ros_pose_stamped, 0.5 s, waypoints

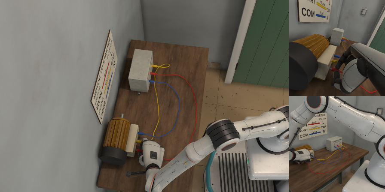R 693 19 48, 35 -32 -88, -21 -94 27, 0, tips 23 51 154, 26 78 157, 9 64 90, -14 61 80, -31 60 72. Base. Camera 550 620 1848, 6 -45 -89, -100 -2 -6
pose: {position: {x: 0.6928, y: 0.0193, z: 0.0481}, orientation: {x: 0.966, y: -0.076, z: 0.193, w: 0.153}}
gripper: {position: 0.0000}
thumb: {thumb_x: 0.0235, thumb_y: 0.0514, thumb_z: 0.1544}
index: {index_x: 0.0263, index_y: 0.0783, index_z: 0.1567}
middle: {middle_x: 0.0093, middle_y: 0.0635, middle_z: 0.0896}
ring: {ring_x: -0.0140, ring_y: 0.0614, ring_z: 0.0797}
little: {little_x: -0.0315, little_y: 0.0598, little_z: 0.0725}
base: {forward: 0.0000, left: 0.0000, turn_left: 0.000}

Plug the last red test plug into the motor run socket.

pose: {position: {x: 0.7037, y: 0.0175, z: 0.0488}, orientation: {x: 0.967, y: -0.073, z: 0.194, w: 0.151}}
thumb: {thumb_x: 0.0265, thumb_y: 0.0719, thumb_z: 0.1434}
index: {index_x: 0.0295, index_y: 0.0595, index_z: 0.1449}
middle: {middle_x: 0.0092, middle_y: 0.0636, middle_z: 0.0895}
ring: {ring_x: -0.0146, ring_y: 0.0608, ring_z: 0.0799}
little: {little_x: -0.0309, little_y: 0.0594, little_z: 0.0731}
base: {forward: 0.0001, left: 0.0000, turn_left: 0.000}
